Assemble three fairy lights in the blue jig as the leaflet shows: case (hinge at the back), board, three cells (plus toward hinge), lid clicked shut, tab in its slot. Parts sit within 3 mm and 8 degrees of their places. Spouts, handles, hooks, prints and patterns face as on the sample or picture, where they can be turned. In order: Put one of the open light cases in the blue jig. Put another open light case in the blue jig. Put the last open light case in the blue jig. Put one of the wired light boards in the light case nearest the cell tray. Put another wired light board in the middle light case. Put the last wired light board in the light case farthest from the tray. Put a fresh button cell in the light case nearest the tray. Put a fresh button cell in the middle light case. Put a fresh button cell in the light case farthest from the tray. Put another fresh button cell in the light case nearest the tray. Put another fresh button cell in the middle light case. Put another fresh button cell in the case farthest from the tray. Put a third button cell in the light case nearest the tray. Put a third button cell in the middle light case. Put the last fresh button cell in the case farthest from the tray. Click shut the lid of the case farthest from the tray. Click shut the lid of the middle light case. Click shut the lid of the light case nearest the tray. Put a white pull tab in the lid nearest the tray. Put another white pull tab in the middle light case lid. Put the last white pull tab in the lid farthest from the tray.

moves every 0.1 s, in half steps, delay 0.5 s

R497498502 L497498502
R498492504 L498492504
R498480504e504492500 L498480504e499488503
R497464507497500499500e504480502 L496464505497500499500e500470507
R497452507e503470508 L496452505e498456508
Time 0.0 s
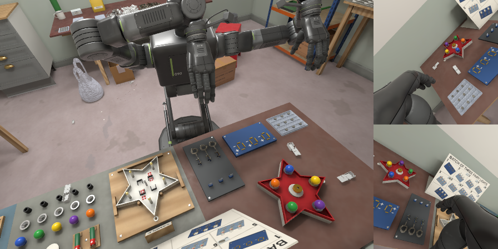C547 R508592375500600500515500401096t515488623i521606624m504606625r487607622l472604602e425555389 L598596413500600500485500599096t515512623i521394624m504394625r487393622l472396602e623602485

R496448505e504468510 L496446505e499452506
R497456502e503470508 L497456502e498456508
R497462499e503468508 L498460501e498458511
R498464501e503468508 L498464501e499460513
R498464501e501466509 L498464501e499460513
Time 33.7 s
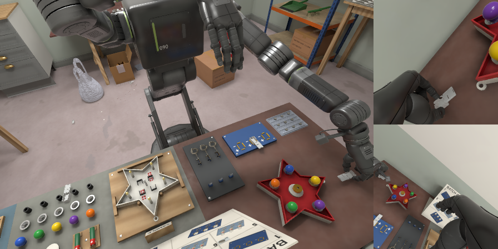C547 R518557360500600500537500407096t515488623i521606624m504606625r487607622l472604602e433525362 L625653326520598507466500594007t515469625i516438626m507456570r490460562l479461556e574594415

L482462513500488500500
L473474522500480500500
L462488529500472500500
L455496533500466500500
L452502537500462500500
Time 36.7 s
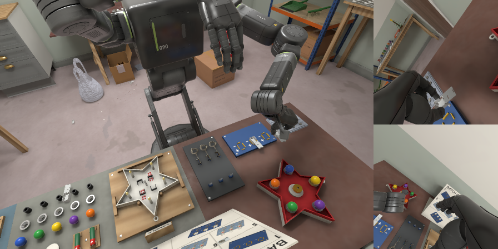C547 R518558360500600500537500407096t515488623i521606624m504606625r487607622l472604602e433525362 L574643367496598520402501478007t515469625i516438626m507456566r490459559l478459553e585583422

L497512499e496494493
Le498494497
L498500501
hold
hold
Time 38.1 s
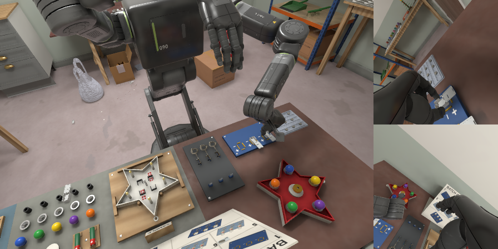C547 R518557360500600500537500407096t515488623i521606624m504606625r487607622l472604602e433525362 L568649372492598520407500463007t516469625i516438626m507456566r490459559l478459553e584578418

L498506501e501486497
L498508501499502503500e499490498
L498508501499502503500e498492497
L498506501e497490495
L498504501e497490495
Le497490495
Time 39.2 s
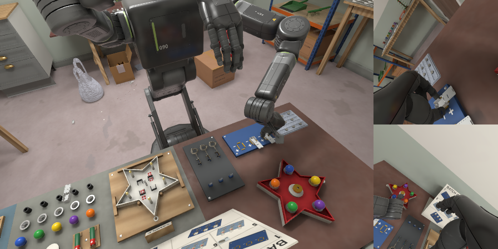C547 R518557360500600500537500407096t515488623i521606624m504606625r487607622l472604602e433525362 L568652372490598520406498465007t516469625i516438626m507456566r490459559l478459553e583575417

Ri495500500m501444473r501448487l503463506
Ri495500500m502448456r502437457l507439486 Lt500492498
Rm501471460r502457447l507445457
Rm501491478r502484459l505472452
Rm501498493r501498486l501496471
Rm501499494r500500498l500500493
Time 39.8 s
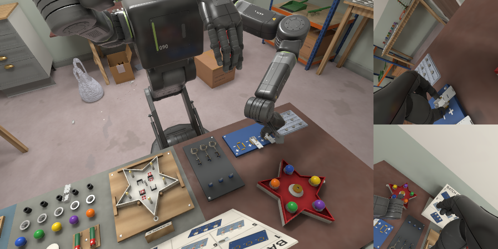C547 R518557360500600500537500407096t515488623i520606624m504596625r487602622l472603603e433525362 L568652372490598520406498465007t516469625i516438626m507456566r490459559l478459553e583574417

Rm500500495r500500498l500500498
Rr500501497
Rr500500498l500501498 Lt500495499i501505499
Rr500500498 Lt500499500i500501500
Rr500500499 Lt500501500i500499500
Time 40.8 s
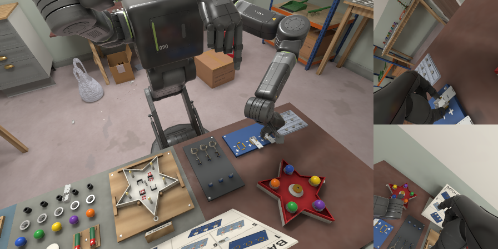C547 R518557360500600500537500407072t515488623i515605624m506544574r490540567l479539560e433525362 L568652372490598520406498465008t516470625i516437627m507456566r490459559l478459553e583574417

Li500496499
Li500499500m500500505r500500502l500501504
L498496501i500501500m500500502
L498490501m500500502r500500502
L498480501t499500500m499500502r500500502
L498468501l501500501e500468496
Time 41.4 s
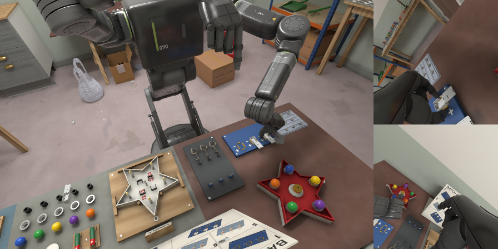C547 R518557360500600500537500407072t515488623i515605624m506544574r490540566l479539560e434525362 L568652372490598520406498465017t516476625i515431626m507456568r490459560l478460555e583574417

L498458501500502500500r500500502e503456498
L498454504500506500500t500499500e507466503
L501460509500512500500e513482513
L505464511497522499500r500501501e516482518
L507472515496530498500
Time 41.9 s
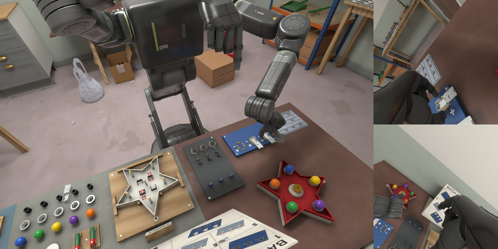C547 R518557360500600500537500407072t515488623i515605624m506544574r490540566l479539560e433525362 L568650372490598520407498465018t515476624i515430626m507457573r490459563l478461559e583573417

L509476518496534498500
L509480518496538498500
L509480518494540499500
L508480521496538500500
L508480521496538500500
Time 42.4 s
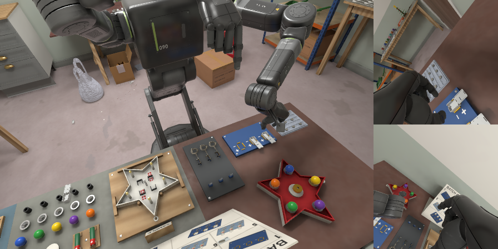C547 R518557360500600500537500407072t515488623i515605624m506544574r490540566l479539560e433525362 L568641373491598520404497471017t515476624i515430626m506457574r490459565l479461560e586565419

L508480521496538500500
L510480520496538500500
L510480520496538500500e527482554
L509480518496538500500e521482553
L507480519497538502500
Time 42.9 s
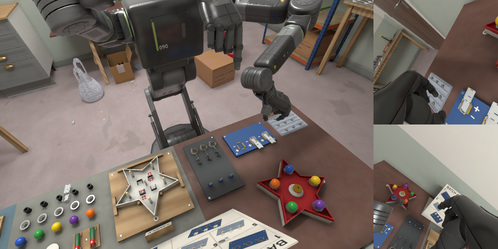C547 R518557360500600500537500407072t515488623i515605624m506544574r490540566l479539560e433525362 L572635378500599517400498508017t515476624i515430626m506457574r490460566l479461560e593560429

L508480521497538502500
L509484522497538502500
L510480520495538503500
L510480520495540503500
L510480520497538502500
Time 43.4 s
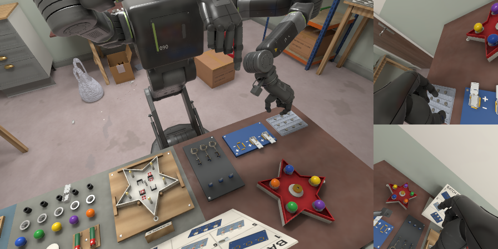C547 R518558360500600500537500407072t515488623i515605624m506544574r490540566l479539560e433525362 L575631382504599512409499542017t515476624i515430626m506457574r490460566l479461560e600556442

L510480520497538502500
L509480518497538502500
L509480518498538504500
L510480520498538504500
L512480519498540504500
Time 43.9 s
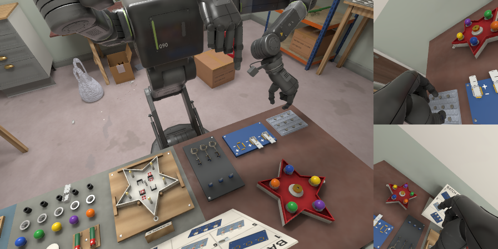C547 R518558360500600500537500407072t515488623i515605624m506544574r490540566l479539560e433524362 L578626387505600507430499572017t515476624i515430626m506457574r490460566l479461560e606556462

L512480519498540504500
L512480519498538504500
L509482518499534506500
L507486515500530504500
L504490510499522503500e495516522
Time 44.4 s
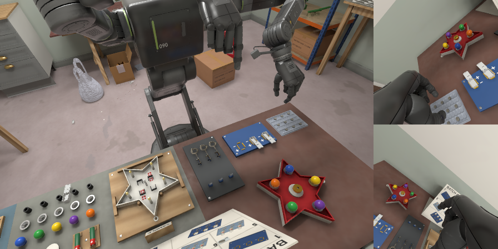C547 R518557360500600500537500407072t515488623i515605624m506544574r490540566l479539560e433524362 L581621392504600503459499591017t515476624i515430626m506457574r490460566l479461560e606558482

L502492503498512501500
L501494502500506500500
hold
hold
L496500500
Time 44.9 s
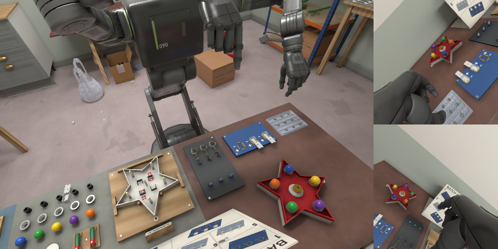C547 R518557360500600500537500407072t515488623i515605624m506544574r490540566l479539560e433524362 L584617397500600500491500600017t515476624i515430626m506457574r490460566l479461560e604562496

hold
hold
hold
hold
hold
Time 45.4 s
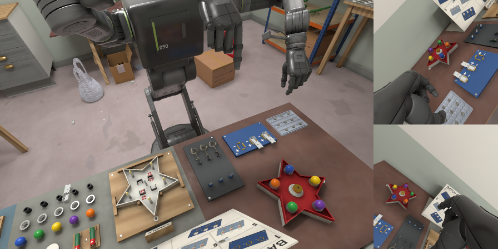C547 R518557360500600500537500407072t515488623i515605624m506544574r490540566l479539560e433525362 L585616397500600500497500600017t515476624i515430626m506457574r490460566l479461560e604564497

hold
R499500503505500497500
R503504508510502494500
R506508513516504488500e495506496
R508510521523506483500e492508495
R510510527529508482500e490514492
R513510532537510479500e489516490
R516506537545514474500e484518489
R519502542553518471500e481520488
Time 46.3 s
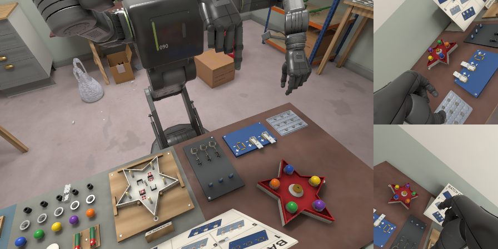C547 R519558361502600504537502407072t515488623i515605624m506544574r490540566l479539560e433526361 L585616397500600500497500600017t515476624i515430626m506457574r490460566l479461560e604564497

R519494545560522472500e481522488
R518484548567526472500e478524488
R517474546576530471500e474532485
R516460544584534473500e472536485
R514448536591536476500e468534487
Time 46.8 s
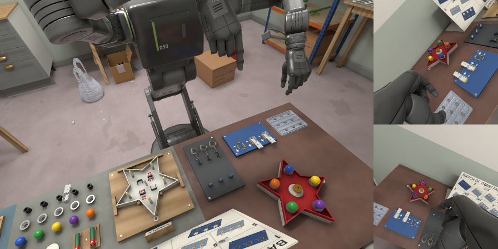C547 R523561370522593531531524408072t515488623i515605624m506544574r490540566l479539560e430529359 L585616397500600500497500600017t515476624i515430626m506457574r490460566l479461560e604564497

R509436525600540479500e464538487
R505426508610542483500e466542488
R500420488617542487500e465546489
R494416468627542491500e461542494
R486418445632540495500e459542495
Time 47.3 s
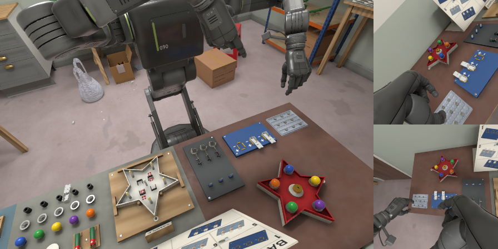C547 R530555382551555566522566428072t515488623i515605624m506544574r490540566l479539560e423537355 L585616397500600500497500600017t515476624i515430626m506457574r490460566l479461560e604564497

R480426423638536498500e456544497
R471438402646532500500
R463456386649528500500
R456476374654524500500
R446500366659522497500
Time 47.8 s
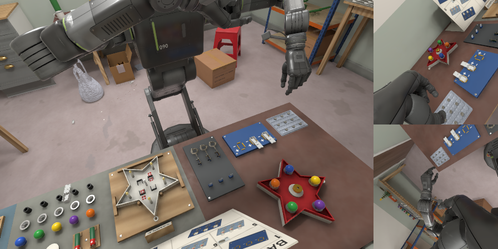C547 R533534384581478555522597508072t515488623i515605624m506544574r490540566l479539560e414546353 L585616397500600500497500600017t515476624i515430626m506457574r490460566l479461560e604563497

R441524365658520492500
R436548368661518488500
R430570378659516485500
R425590389656520482500e453536520
R418610400653528479500e451532524
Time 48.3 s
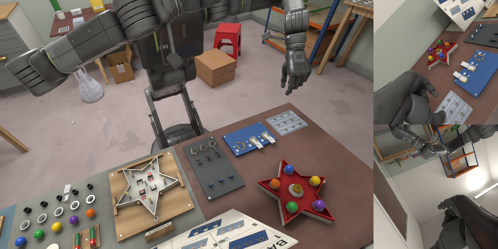C547 R526517353586463466540509591072t515488623i515605624m506544574r490540566l479539560e402557353 L585616397500600500497500600017t515476624i515430626m506457574r490460566l479461560e604564497

R407630409645538479500e451528527
R395644424634546484500e450522529
R382648437617556490500e446514531
R368648448600562498500e448504533
R358644462586566505500e453504534
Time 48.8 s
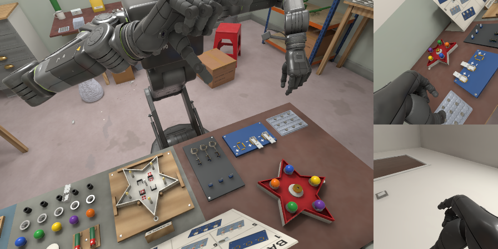C547 R509535318578533446545411511072t515488623i515605624m506544574r490540566l479539560e389568357 L585616397500600500497500600017t515476624i515430626m506457574r490460566l479461560e604564497

R349630477571568512500e458500534
R344620492560568516500e461494532
R342606505552568522500e463492531
R341588515543566523500e467492530
R343574525537564524500e466494533
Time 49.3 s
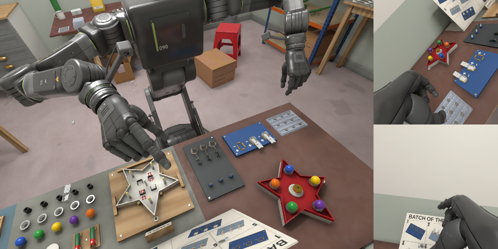C547 R480574300568570477511459409072t515488623i515605624m506544574r490540566l479539560e375573365 L585616397500600500497500600017t515476624i515430626m506457574r490460566l479461560e604564497

R349562534533560526500e470494531
R360548541529556527500e473492529
R374536544523552526500e477492527
R387526545519546523500e478492526
R401520546517540523500
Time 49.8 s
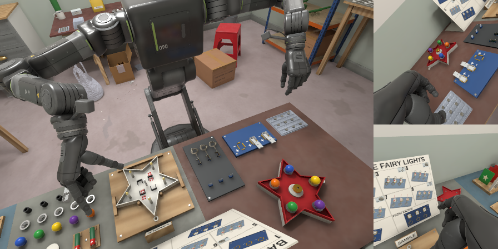C547 R437606299545588484453508412072t515488623i515605624m506544574r490540566l479539560e364572375 L584616397500600500497500600017t515476624i515430626m506457574r490460566l479461560e604564497

R413512543514536519500
R429506540512532519500
R441504535510526515500
R456502528507520512500
R468500520505514508500
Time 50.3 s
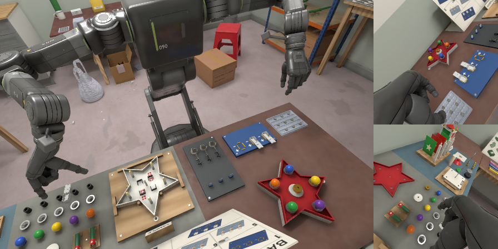C547 R400619311519598491414512450072t515488623i515605624m506544574r490540566l479539560e356570383 L584616397500600500497500600017t515476624i515430626m506457574r490460566l479461560e604564497

R481500514504508507500
R493498507502504503500
R498498501
hold
hold
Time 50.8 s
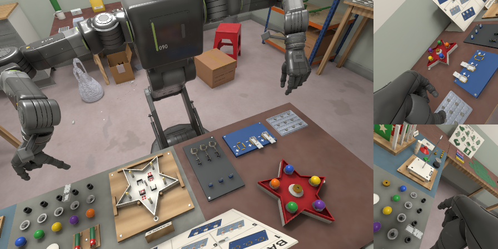C547 R382621320504600498403503474072t515488623i515605624m506544574r490540566l479539560e353569387 L584616397500600500497500600017t515476624i515430626m506457574r490460566l479461560e604564497

hold
hold
hold
R502498499
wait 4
R501514502t500502501i500494502
R501530502t500507502i500487502
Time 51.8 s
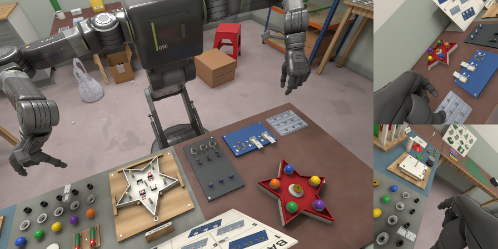C547 R379621323500600500402500480072t515488623i515605624m506544574r490540566l479539560e353569388 L584616397500600500497500600017t515476624i515430626m506457574r490460566l479461560e604564497

R500550500t500512501i500484501
R500564500t500513501i500488500
R501562502t500510500i500490500
R502550499i500489500
R502542499t500504499i500488500
R500534500t500508500i500489500
R500528500t500510500
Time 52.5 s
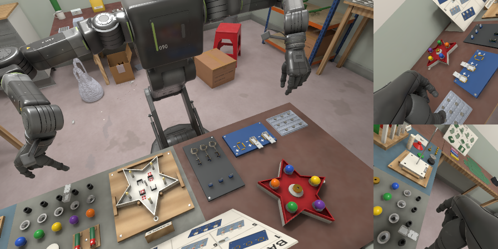C547 R379627323500600500402500480060t515493625i515593626m506544574r490540566l479539560e353570388 L584616397500600500497500600017t515476624i515430626m506457574r490460566l479461560e604564497

R500526500t500509500i500495500
R501520502t500508500i500495500
R500512500t500509500
R502504499t500503499i500495499
Rt501517496i502482495m500500498r500500498l500500498
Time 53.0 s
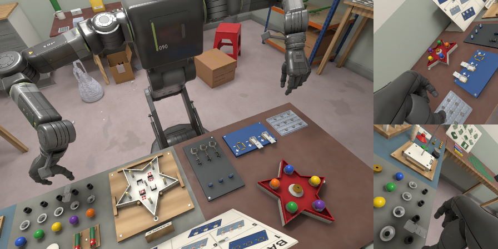C547 R379641323500600500402500480038t515506625i515576626m506544574r490540566l479539560e354573386 L584616397500600500497500600017t515476624i515430626m506457574r490460566l479461560e604564497

Rt500504500i499500500m500500501r500500499l500500499
Rt500507499i500495499m500500499
Rt499497501i498510502m500500501r500500501l500500501
hold
R500500500t500495501i500508501
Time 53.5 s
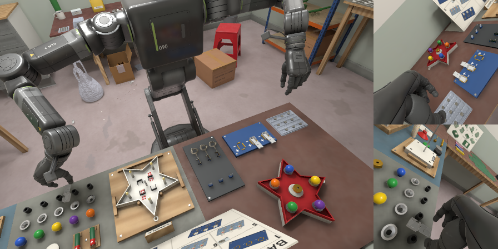C547 R379646323500600500402500480023t515519625i515570626m506543574r490540566l479539560e355574386 L584616397500600500497500600017t515476624i515430626m506457574r490460566l479461560e604564497

R498508501t500494501i500507501
R498518501i500505500e502498496
R498524501
R497520499500498500500
R498512501
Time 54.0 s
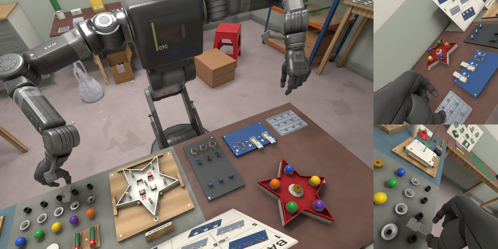C547 R379646323500600500402500480014t515526624i515567625m506543574r490540566l478539559e355574386 L584616397500600500497500600017t515476624i515430626m506457574r490460566l479461560e604564497

hold
hold
hold
R502502499
R500504500
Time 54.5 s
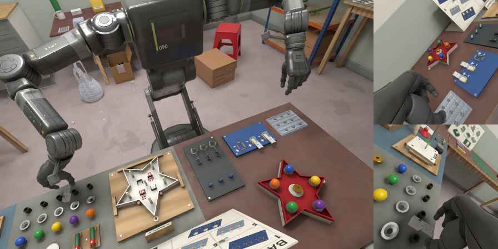C547 R378650323500600500402500479023t515520625i515574625m506543574r490540566l478539560e355574385 L584616397500600500497500600017t515476624i515430626m506457574r490460566l479461560e604564497

R500506500
R500510500
R502512499
R500510500
R500508500
hold
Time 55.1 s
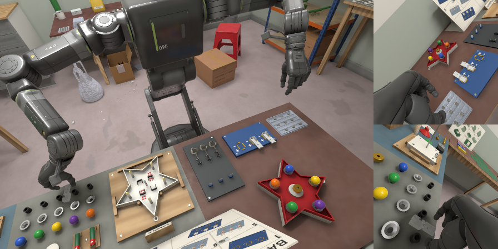C547 R378651323500600500402500479024t515520625i515574625m506543574r490540566l478539560e356575385 L584616397500600500497500600017t515476624i515430626m506457574r490460566l479461560e604564497

R500502500
hold
hold
hold
Rt500508500i500496500
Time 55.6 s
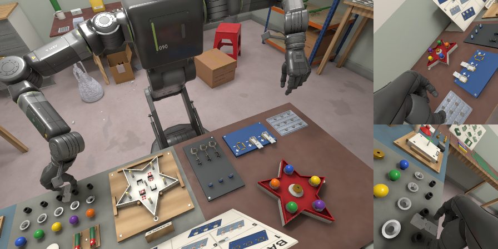C547 R378654323500600500402500479024t515520625i515574625m506543574r490540566l478539560e356576384 L584616397500600500497500600017t515476624i515430626m506457574r490460566l479461560e604564497

hold
Ri500496500
Rt500506499i500496500
Rt500505500i500496500
Ri500496500
Rt500503500i500495500
Rt500505500i500495500
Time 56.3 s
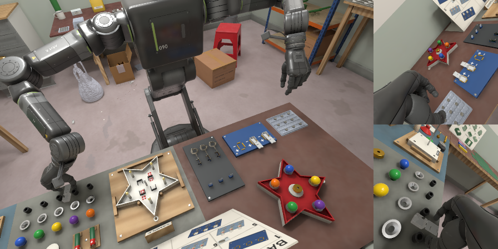C547 R378655323500600500402500479017t515525625i515571625m506543574r490540566l478539560e356576384 L584616397500600500497500600017t515476624i515430626m506457574r490460566l479461560e604564497

Rt500505500i500495500
Rt500503499i500497499
Rt501505498i501494498m500500497r500500497l501500498
hold
R501498502t501508498i501493499m500500497r500500497l501500497
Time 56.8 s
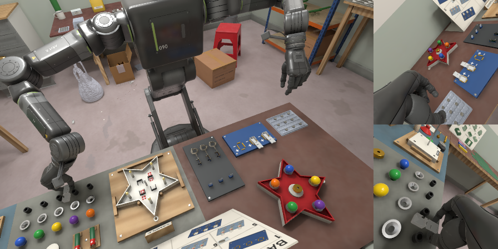C547 R378655323500600500402500479008t515532625i515566625m506543574r490540566l478539560e356576384 L584616397500600500497500600017t515476624i515430626m506457574r490460566l479461560e604564497

R500498504t500505499m500500497r500500497
R498498508i500498500m500500497r500500497l500500498
R499500513t499499501i499500501m500500504r500500503l500500503
R497500518t499500501i499499501
R495498522i500498501
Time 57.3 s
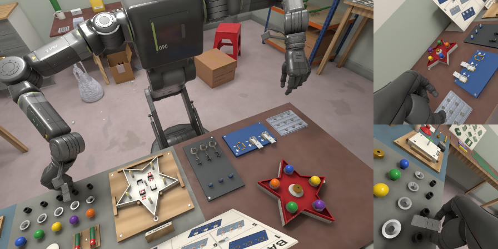C547 R378655323500600500402500479001t516536624i516561624m506543572r490540564l479539558e356576384 L584616397500600500497500600017t515476624i515430626m506457574r490460566l479461560e604564497

R495498522t500502500i501496500
R497498521t500503500i501495500
R498498515i500495500
R498500508t500499500i500498499
Rt501504498i501495497m500500498r500501499l500500499
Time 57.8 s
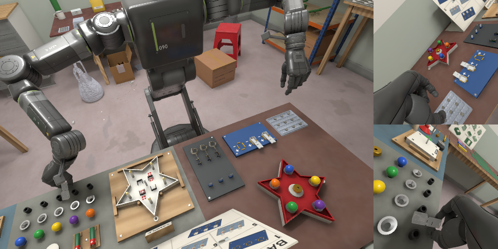C547 R378655326500600500402500479000t515539623i516558625m506543571r490540563l479539557e355575386 L584616397500600500497500600017t515476624i515430626m506457574r490460566l479461560e604564497

Rm500500497r500500497l500500497
Rt501509498i501494498m500500497
R501498502503502498500t500507499m500500497r500500497
R499496503507504496500m500500497r500500497l501501498
R499494506512506490500m500500497l501501498
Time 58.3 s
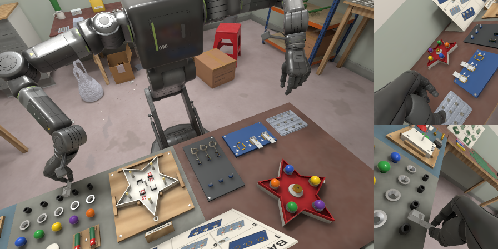C547 R377654331500600500402500479000t515540624i516554626m506543574r490540566l479539560e353574388 L584616397500600500497500600017t515476624i515430626m506457574r490460566l479461560e604564497

R497494507516506485500
R497494507517506478500m500500498r500501498l500501498
R496496505516508473500
R495496503515506472500
R496498500512504471500
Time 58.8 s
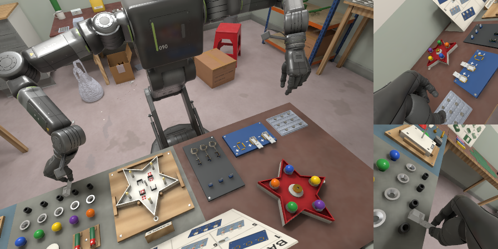C547 R377654331502600502402502480000t515542624i516554626m506544570r490540562l479540556e353574388 L584616397500600500497500600017t515476624i515430626m506457574r490460566l479461560e604564497

R494498499510504470500
R493500500509504469500
R494500499506502468500
R494500499506500468500
R493502500507500470500
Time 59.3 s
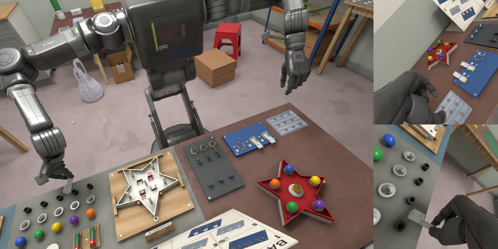C547 R377654333520597515403522487000t515542624i516554626m506544567r491541559l479541554e351571391 L584616397500600500497500600017t515476624i515430626m506457574r490460566l479461560e604564497

R494502499507500470500
R494502499507500470500
R494504499506500468500
R494504499506500468500
R494504499507500470500
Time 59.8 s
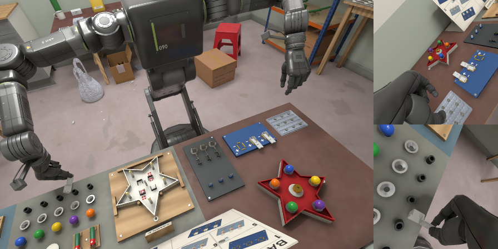C547 R376653334549584522415552493000t515542624i516554626m506544567r491541559l479541554e349569394 L584616397500600500497500600017t515476624i515430626m506457574r490460566l479461560e604564497

R496504498507500470500
R496506498507500470500
R497504499506500475500
R499502498504500483500
R500500500502500492500
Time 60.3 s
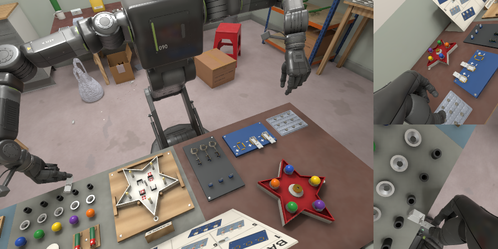C547 R375654334569567526431572496000t515542624i516554626m506544567r491541559l479541554e350570393 L584616397500600500497500600017t515476624i515430626m506457574r490460566l479461560e604564497

hold
R500498500
hold
Rt501505498m500501499r499501500
Rt500502499i500497499m500500499
